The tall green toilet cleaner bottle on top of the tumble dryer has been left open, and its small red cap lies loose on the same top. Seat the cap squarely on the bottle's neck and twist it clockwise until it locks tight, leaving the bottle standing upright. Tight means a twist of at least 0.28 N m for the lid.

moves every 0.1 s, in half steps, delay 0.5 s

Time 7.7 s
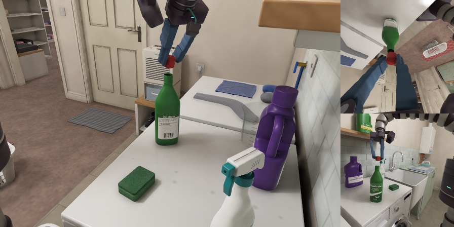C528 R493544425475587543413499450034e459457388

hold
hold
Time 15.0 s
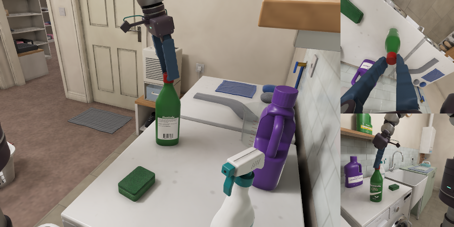C528 R499558432524597507473500596034e437443417

R501518494501538502500
R499516493503538500500
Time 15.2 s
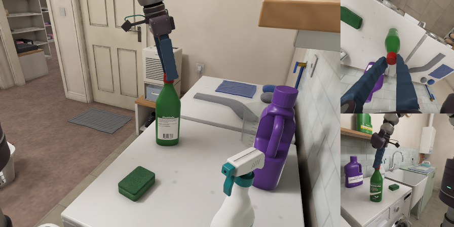C528 R500558432525597503486500599034e436444420

R499518493502538499500
R499516493502538499500
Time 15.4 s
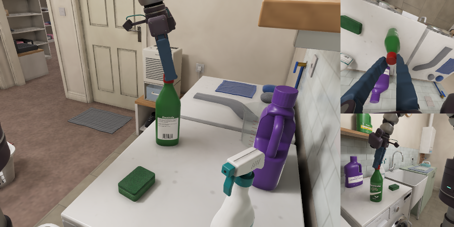C528 R500558431525597500501500600034e436445422

R499516493503538500500
R499516493503538500500
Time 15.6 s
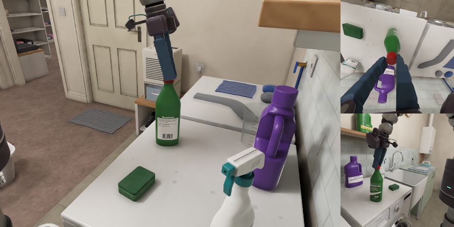C528 R501558431524597496515501599034e436447424

R498516494500538500500
R498516494500538500500
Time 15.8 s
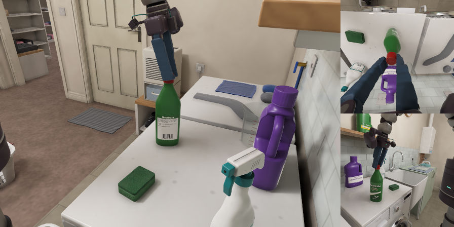C528 R501558430524597492529500596034e436448425

R497516492503538500500
R497516492503538500500
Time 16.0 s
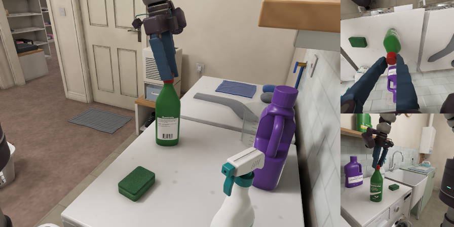C528 R502558430523597489542500591034e437449425

R495516494503538500500
R496516495503538500500
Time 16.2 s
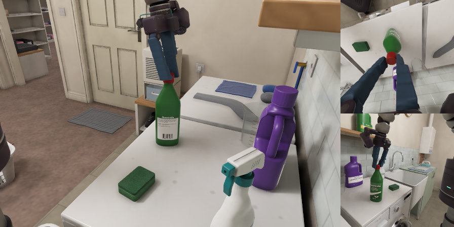C528 R502558429521597486554501584034e438451425

R496516495503538500500
R495516494503538500500
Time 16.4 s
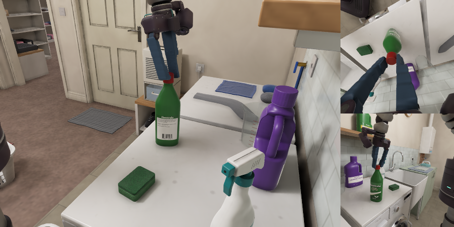C528 R503558428519597483565500576034e440452425

R493516495503538500500
R493514495503538500500
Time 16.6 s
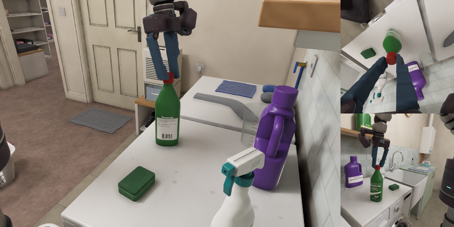C528 R503558428516597481576500565034e441454425

R493514495503538500500
R493516495503538500500
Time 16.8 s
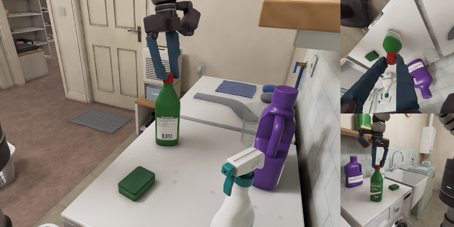C528 R503558427513597479584500554034e444455424

R492516496502538499500
R492514496500538500500
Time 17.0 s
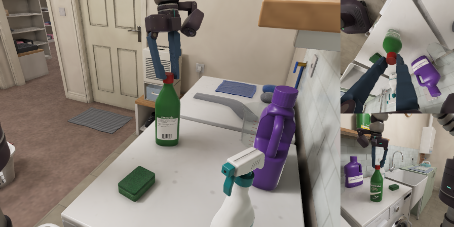C528 R503558426510597477591500542034e446457424

R492514496503538500500
R492514496503538500500
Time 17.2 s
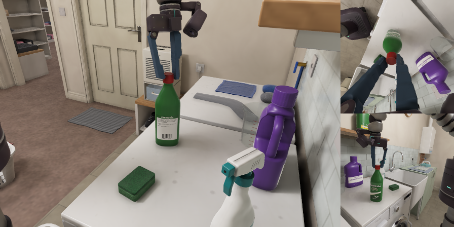C528 R503558425507597476596500528034e448458423

R492514496503538500500
R490514497502538499500
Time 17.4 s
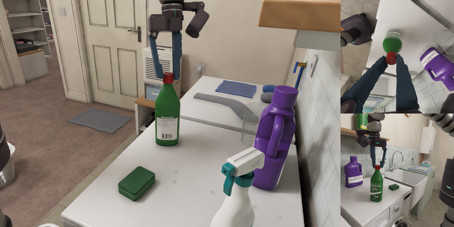C528 R502558425504597475599500515034e450460423

R490514497500538500500
R490516497501538502500
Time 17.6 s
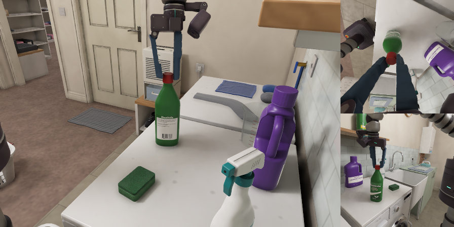C528 R502558424500597475600500500034e452462422

R490514497503538500500
R489514499502532499500
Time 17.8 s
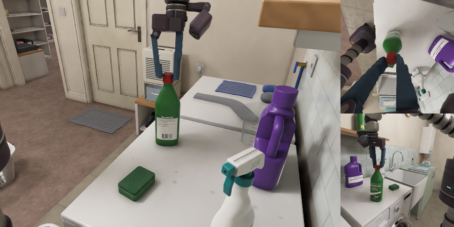C528 R502558424497597476599500486034e454463421

R490514500500522500500
R491514502500512500500
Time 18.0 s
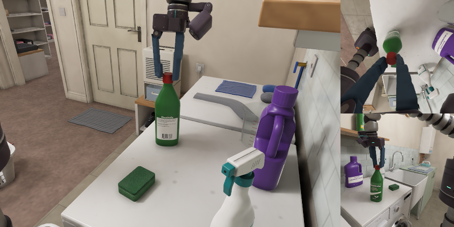C528 R501558423493597476596500472034e456464421

hold
R494516502
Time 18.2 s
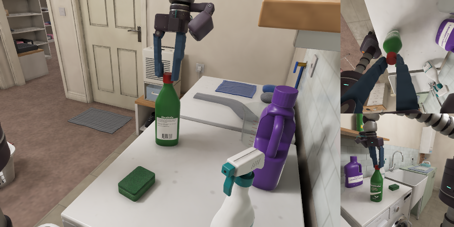C528 R501558423490597478591500458034e457466420

hold
hold
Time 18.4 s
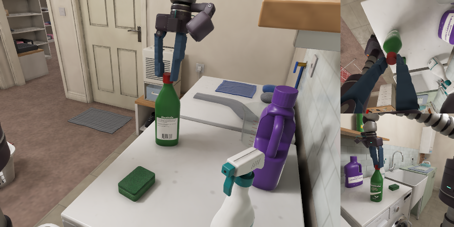C528 R500558422488597478587500451034e458466420

R494502499500494500500
R493486495500488500500
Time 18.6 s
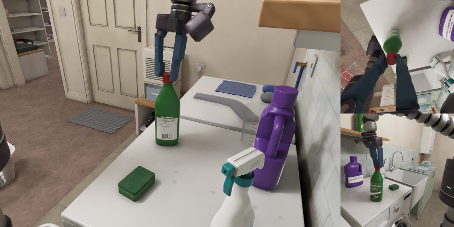C528 R500558422488597479586500449034e458466419

R489466476500480500500
R483452452501472502500
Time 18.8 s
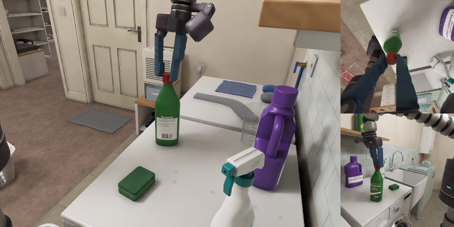C528 R500558422488597479586500449034e458466420

R478454433501468502500
R473468424498466501500
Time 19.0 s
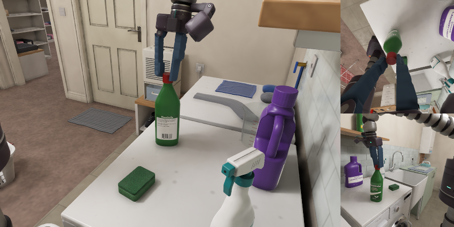C528 R500558423488597479587500450034e458466420

R473470424498466501500
R473470424498464501500
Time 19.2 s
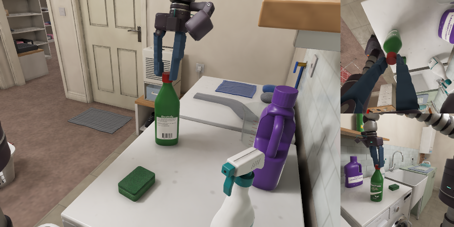C528 R499556421490597478590499457034e455461419

R472474423498464501500
R471480421497466502500
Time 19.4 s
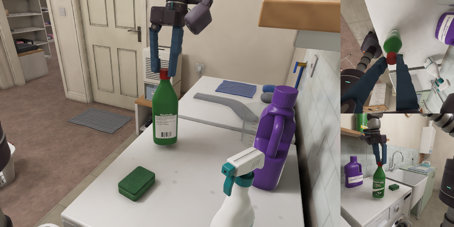C528 R497551413493597477595499469034e451452416

R471484421497466502500
R471492421498464504500
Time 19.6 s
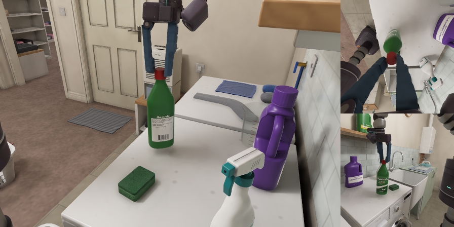C528 R494549405496597476598499481034e446445413

R471492421497464502500
R470498424497468502500
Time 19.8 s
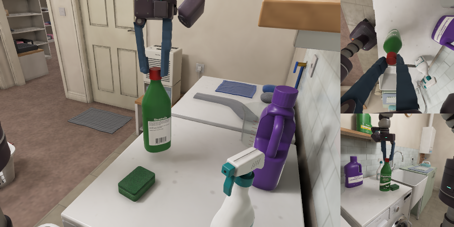C528 R491546396500597476600499495034e441439409

R475508436498478501500
R481522451500490503500
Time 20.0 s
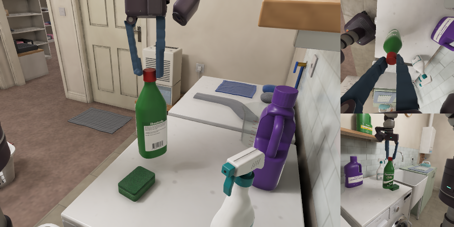C528 R488545388503597476600499508034e437435405

R486534470
R496532488498500501500
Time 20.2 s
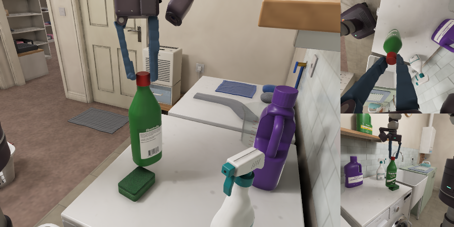C528 R485545379506597476597499523034e434432399

R496524498
R497516500
